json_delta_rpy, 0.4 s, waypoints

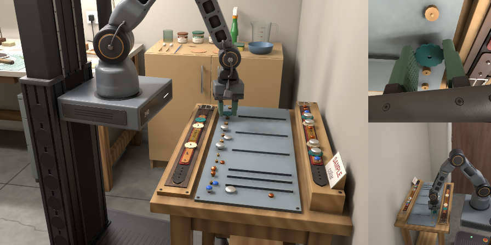R 406 108 30, 0 1 -100, -93 -38 0, 33. Base. Camera 654 -1089 528, -29 87 -41, 95 32 -1

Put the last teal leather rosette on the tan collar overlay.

{"arm": {"position": {"x": -21.7, "y": -143.8, "z": 17.0}, "rotation": {"roll": -0.3, "pitch": -0.1, "yaw": 0.0}, "grip": 0.26}, "base": {"forward": 0.1, "left": 0.0, "turn_left": 0.0}}
